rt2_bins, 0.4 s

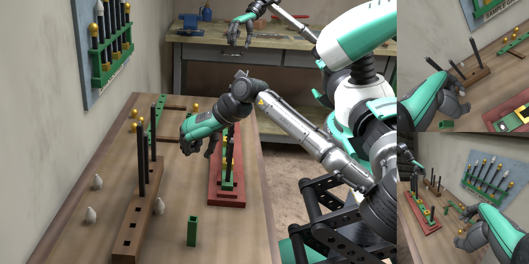R 426 -395 278, 2 42 -91, 84 49 24, 43, tips 15 18 124, 24 75 126, 6 76 125, -10 41 66, -21 39 60. L 534 228 171, -1 -17 -98, -100 5 0, 18, tips 15 -24 124, 15 -70 126, 7 -43 74, -9 -40 66, -21 -39 60. Base. Camera 497 935 615, 5 -88 -48, -100 -8 5

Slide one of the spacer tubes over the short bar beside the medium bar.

0 128 128 128 128 128 128 141 128 128 128 128 128 128 128 128 128 128 128 128 128 128 128 125 200 109 124 128 123 207 128 128 128 128 128 128 128 128 128 128 128 128 128 128 128 128 128 128
